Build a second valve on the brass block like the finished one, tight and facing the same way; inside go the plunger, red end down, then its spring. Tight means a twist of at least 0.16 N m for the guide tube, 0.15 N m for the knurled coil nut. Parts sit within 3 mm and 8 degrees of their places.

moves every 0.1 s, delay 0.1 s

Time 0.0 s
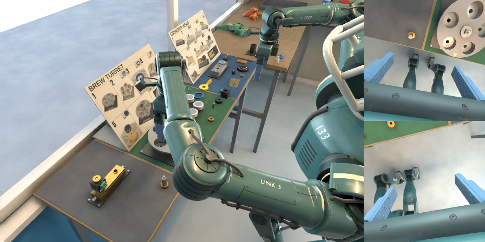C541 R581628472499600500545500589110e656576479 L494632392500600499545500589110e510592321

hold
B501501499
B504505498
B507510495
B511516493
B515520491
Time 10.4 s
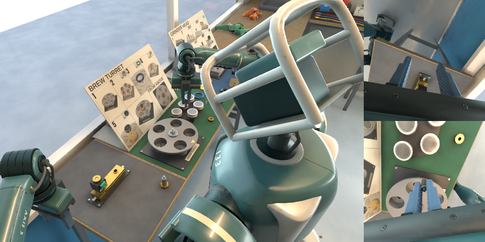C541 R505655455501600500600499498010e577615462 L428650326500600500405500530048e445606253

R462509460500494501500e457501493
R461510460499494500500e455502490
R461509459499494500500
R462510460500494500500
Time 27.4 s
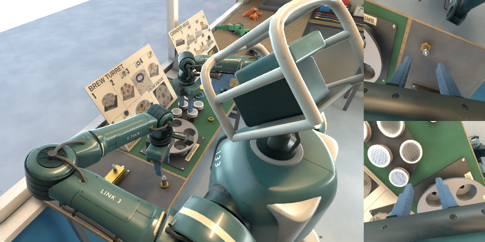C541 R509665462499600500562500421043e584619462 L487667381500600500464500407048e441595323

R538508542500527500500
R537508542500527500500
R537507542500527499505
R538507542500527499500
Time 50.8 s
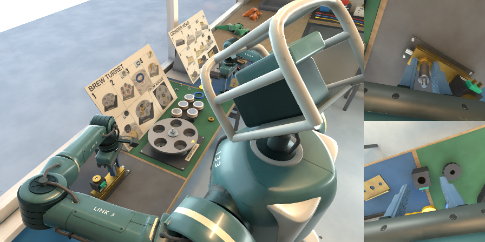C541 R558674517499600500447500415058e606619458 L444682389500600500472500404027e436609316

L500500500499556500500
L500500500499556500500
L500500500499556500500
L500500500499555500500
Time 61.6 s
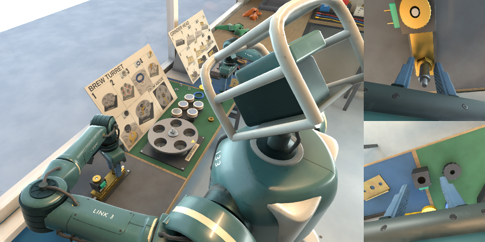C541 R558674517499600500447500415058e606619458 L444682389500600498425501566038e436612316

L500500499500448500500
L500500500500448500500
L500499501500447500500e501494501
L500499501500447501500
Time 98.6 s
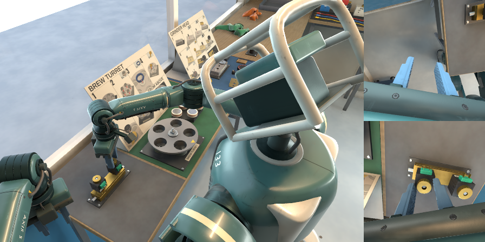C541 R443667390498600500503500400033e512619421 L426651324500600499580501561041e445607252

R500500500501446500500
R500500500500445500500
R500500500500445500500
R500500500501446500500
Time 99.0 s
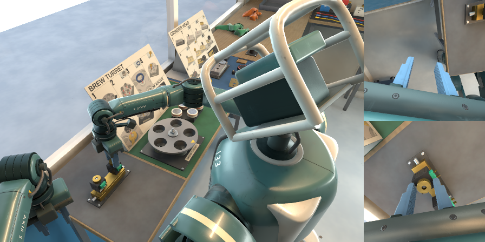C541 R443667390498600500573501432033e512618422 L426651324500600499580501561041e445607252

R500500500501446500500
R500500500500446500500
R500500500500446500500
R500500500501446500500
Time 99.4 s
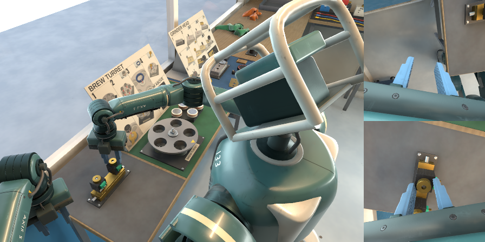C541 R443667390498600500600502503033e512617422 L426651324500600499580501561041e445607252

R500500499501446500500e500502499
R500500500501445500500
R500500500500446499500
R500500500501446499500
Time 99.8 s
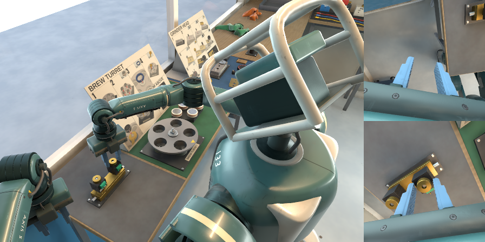C541 R443667390498600500568501573033e512618422 L426651324500600499580501561041e445607252

R500500500501446500500
R500500500500447500500
R500500501500463500500
R500500500500484500500
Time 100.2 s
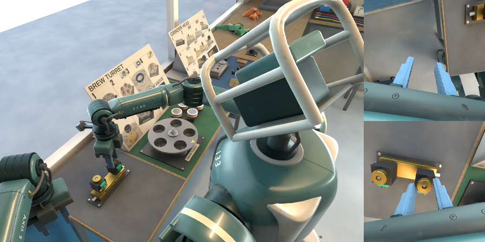C541 R443667390499600500498500600033e512617421 L426651324500600499580501561041e445607252

hold
R500500500500500500483
hold
hold
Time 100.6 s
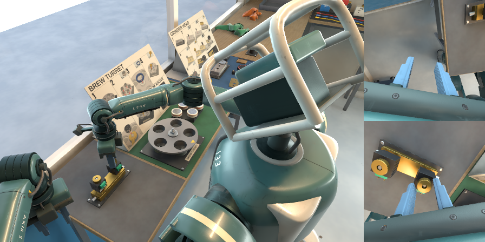C541 R443667390499600500483500599032e512617421 L426651324500600499580501561041e445607252

hold
R500500500500502500500
R500500500500518500491
R500500500500538500500
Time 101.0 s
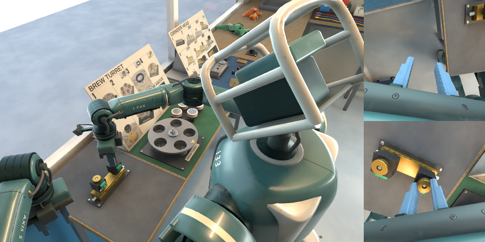C541 R443667390499600500484500599023e512617421 L426651324500600499580501561041e445607252

R500500500500551500500
R500500500500554500500
R500500500499554500500
R500500500499555500500
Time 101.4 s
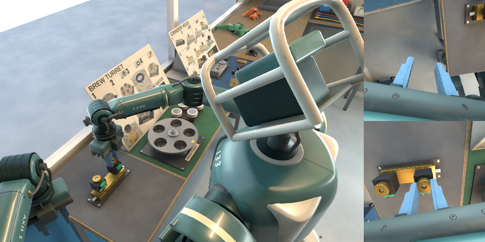C541 R443667390499600500547500589023e512617421 L426651324500600499580501561041e445607252

R500500501499555500500
R500500501499554501500e501506502
R500500501499554501500
R500500501499554500500
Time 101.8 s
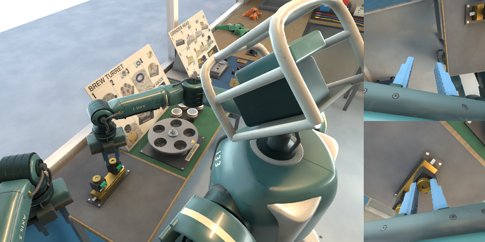C541 R443668390499600500596501529023e512618421 L426651324500600499580501561041e445607252

R500500501500555500500
R500500501500554500500
R501500501500554500500
R501500501500555500500
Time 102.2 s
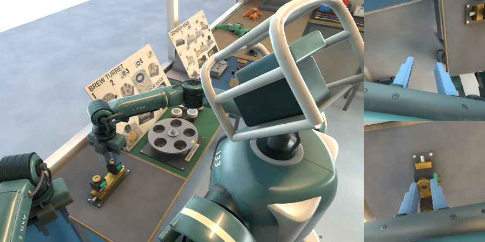C541 R443668390499600500589501454023e512619421 L426651324500600499580501561041e445607252

R501500501499555500500
R501500501499554500500
R501500501500554500500
R501500500500555500500
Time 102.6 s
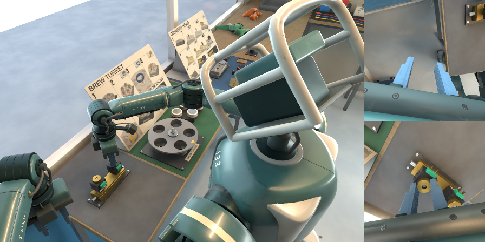C541 R443668390498600500530500405023e512619421 L426651324500600499580501561041e445607252

R501500500499555500500
R501500500499554500500
R501500500499554500500
R501500500499554500500
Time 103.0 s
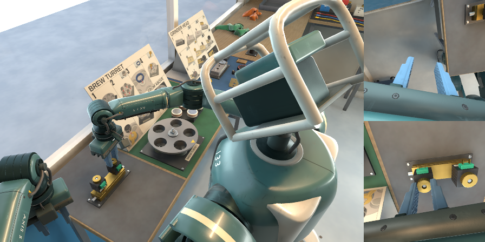C541 R443668390498600501453500412023e512620421 L426651324500600499580501561041e445607252

R501500500499555500500
R501500499499555500500
R501500499499554500500e500506499
R501500499499554501500
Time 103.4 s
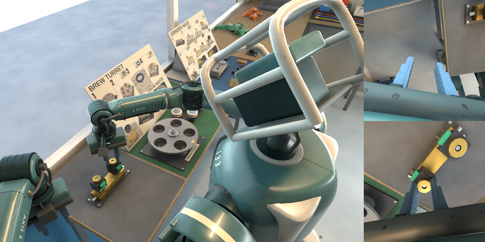C541 R443668390499600501404499471023e511620420 L426651324500600499580501561041e445607252

R501500499499554501500
R500500499499553501500
R500500499499537500500
hold
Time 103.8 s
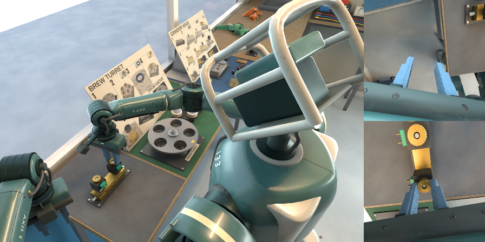C541 R443668390499600501411499546023e511622420 L426651324500600499580501561041e445607252

hold
hold
R500500499499500501514
R500500499499500501510
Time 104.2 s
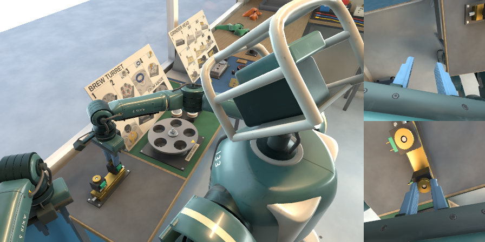C541 R443668390499600501419499558023e511623420 L426651324500600499580501561041e445607252

R500500501500500500500
hold
R500500500500492500500
R500500500500472500500
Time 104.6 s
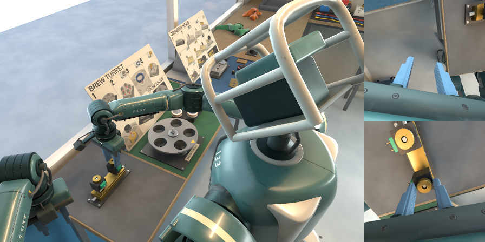C541 R443668390499600500419499558033e511623420 L426651324500600499580501561041e445607252

R500499500500455500500
R500499500501447500500
R500500500501445500500
R500501501501445500500
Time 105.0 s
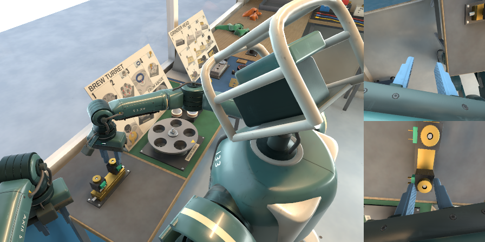C541 R443667390499600500400499507033e512622421 L426651324500600499580501561041e445607252

R500500501500446500500
R500500500500446500500
R500500499501446500500
R500500500501445500500
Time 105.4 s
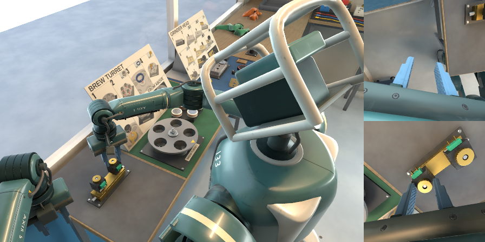C541 R443668390498600500424499434033e512620421 L426651324500600499580501561041e445607252

R500499500501445500500
R500500500500446500500
R500500499500446500500
R500500500501446500500
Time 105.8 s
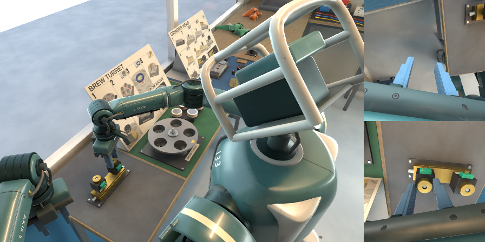C541 R443668390498600500494500400033e512619421 L426651324500600499580501561041e445607252

R500499500501446500500
R500500500500446500500
R500500500500446500500
R500500500501445500500
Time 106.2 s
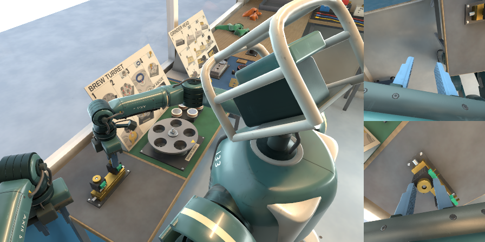C541 R443667390498600500566501425033e512618421 L426651324500600499580501561041e445607252

R500500500501446500500
R500500500500446500500
R500500500500446500500e500502500
R500500500501446500500
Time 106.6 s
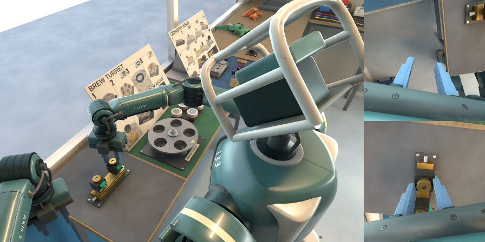C541 R443667390498600500600502493033e512617422 L426651324500600499580501561041e445607252

R500500499501446500500
R500500500501445500500
R500500500501445499500
R500500500501446499500
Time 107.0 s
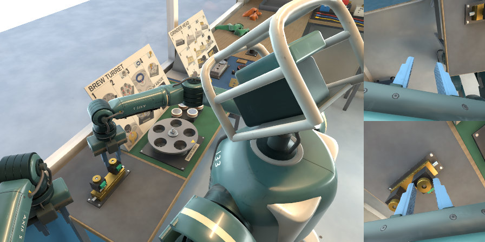C541 R443667390498600500575501566033e512617421 L426651324500600499580501561041e445607252

R500499500500446500500
R500500501500446500500
R500500501500454500500
R500500500500474500500
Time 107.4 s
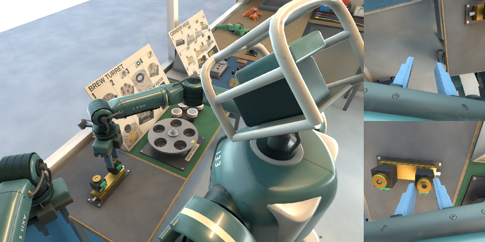C541 R443667390499600500507500600033e512617421 L426651324500600499580501561041e445607252

hold
R500500500501499500500
R500500500501500500483
R500500500500500500500
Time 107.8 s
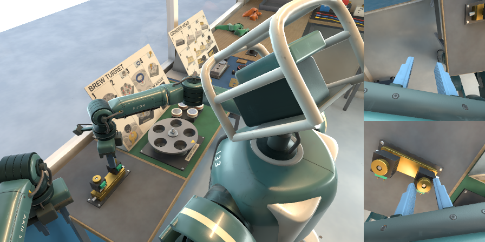C541 R443667390499600500484500599033e512616421 L426651324500600499580501561041e445607252

R500500500
hold
R500500500500508500500
R500500500500528500492
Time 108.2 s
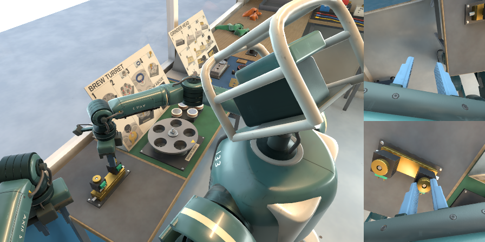C541 R443667390499600500483500599023e512616421 L426651324500600499580501561041e445607252

R500500500499546500500
R500500500499553500500
R500500500499554500500
R500500500499555500500e500505500
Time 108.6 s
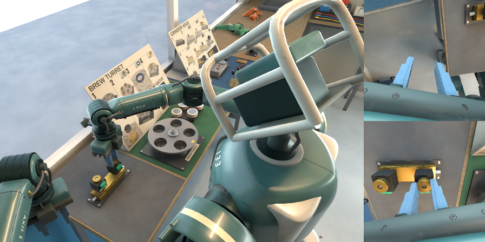C541 R443667390499600500538500593023e512617421 L426651324500600499580501561041e445607252

R500500500499555501500
R500500501499554501500
R500500501499554501500
R500500501499555500500
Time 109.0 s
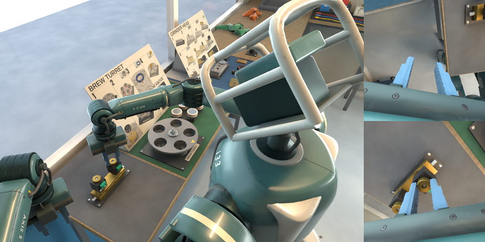C541 R443667390499600500592501539023e512618421 L426651324500600499580501561041e445607252

R500500501499554500500
R500500501500554500500
R501500501500554500500
R501500501500555500500
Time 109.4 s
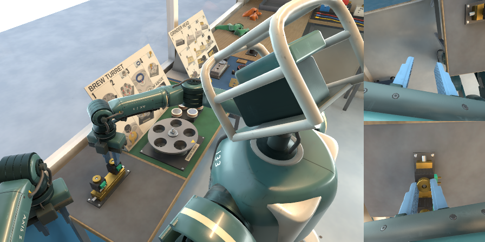C541 R443667390499600500593501462023e512618421 L426651324500600499580501561041e445607252

R501500501500555500500
R501500501499555500500
R501500501499554500500
R501500500500554500500
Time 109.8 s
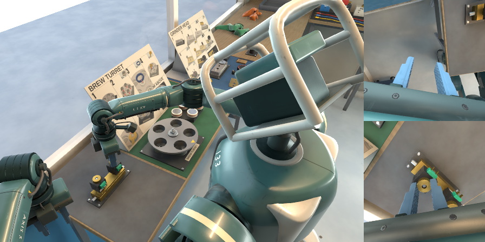C541 R443668390498600500539501408023e512619421 L426651324500600499580501561041e445607252

R501500500500554500500
R501500500499555500500
R501500500499554500500e500507499
R501500500499555500500
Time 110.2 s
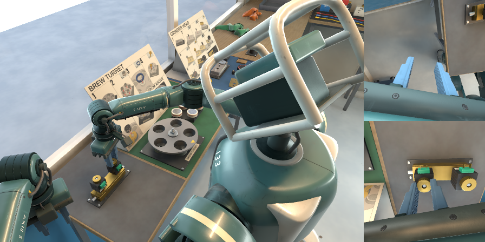C541 R443668390498600501462500407023e512619421 L426651324500600499580501561041e445607252

R501500500499554500500
R501500500499555500500
R501500499499554500500
R501500499499554500500
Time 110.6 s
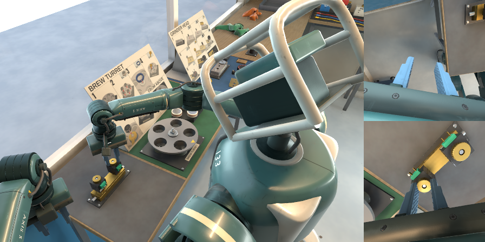C541 R443668390499600501408499461023e511621420 L426651324500600499580501561041e445607252

R501500499499555501500
R501500499499555501500
R500500499499546500500
R500500499499526500500
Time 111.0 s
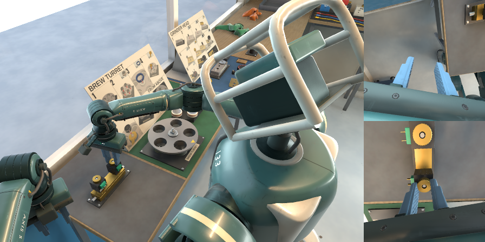C541 R443668390499600501408499538023e511622420 L426651324500600499580501561041e445607252

hold
hold
R500500499500500500515
R500500499500500500510
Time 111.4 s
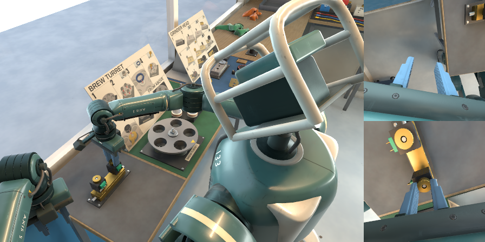C541 R443668390499600501419499558023e511623420 L426651324500600499580501561041e445607252

hold
R500500501
R500500501499498500500
R500500500500482500500
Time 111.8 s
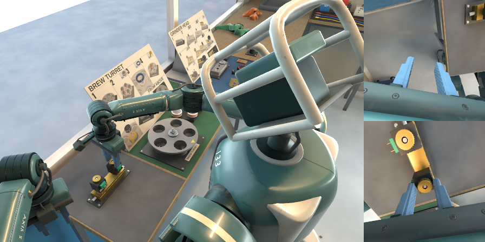C541 R443668390499600501419499558033e511623420 L426651324500600499580501561041e445607252

R500500500500462500500
R500500500501449500500
R500500501501446500500
R500500500500446500500
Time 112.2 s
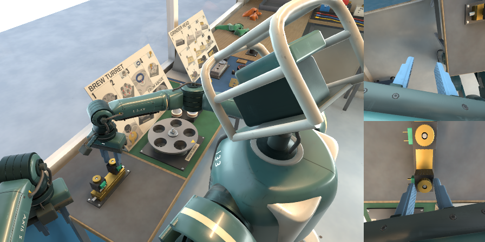C541 R443668390499600501401499517033e511622420 L426651324500600499580501561041e445607252

R500500500500445500500
R500500500500445500500
R500500500501445500500
R500500501501446500500
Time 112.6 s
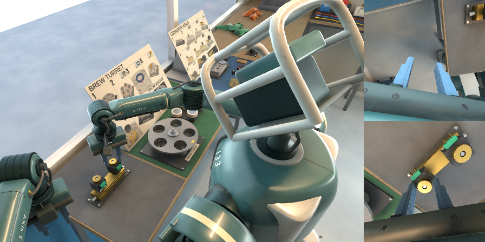C541 R443668390499600500419499442033e512620421 L426651324500600499580501561041e445607252

R500500500501446500500
R500500500500446500500
R500500499500446500500
R500500500500445500500
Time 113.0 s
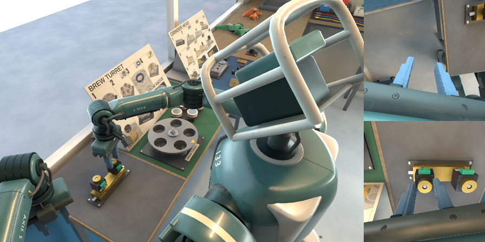C541 R443668390498600500483500401033e512619421 L426651324500600499580501561041e445607252

R500500500501445500500
R500500500501446500500
R500500500500446500500
R500500500500445500500
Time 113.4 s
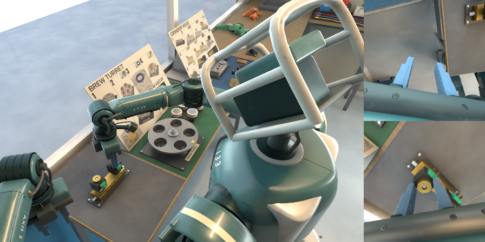C541 R443668390498600500558501418033e512618421 L426651324500600499580501561041e445607252

R500500500501446500500
R500500500501446500500e499501499
R500500500500447500500
R500500500500463500500
